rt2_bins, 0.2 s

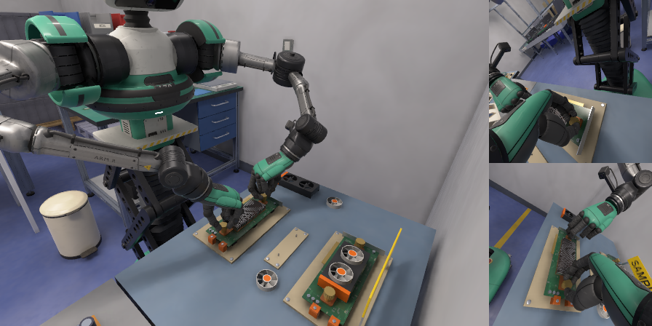R 405 -80 50, 0 -1 -100, 28 96 -1, 10, tips 12 35 122, 25 60 125, 6 61 124, -10 42 56, -22 42 51. L 406 86 52, 0 -1 -100, 64 77 -1, 10, tips 19 -36 123, 24 -62 124, 5 -60 124, -10 -42 56, -22 -41 51. Base. Camera 753 -405 471, -57 67 -47, 76 66 1

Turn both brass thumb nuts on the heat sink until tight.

0 127 129 127 127 128 78 255 129 130 127 127 126 127 128 127 128 128 128 128 128 128 128 128 128 128 129 128 75 255 127 129 128 128 128 128 127 127 128 128 128 128 128 128 128 128 128 128
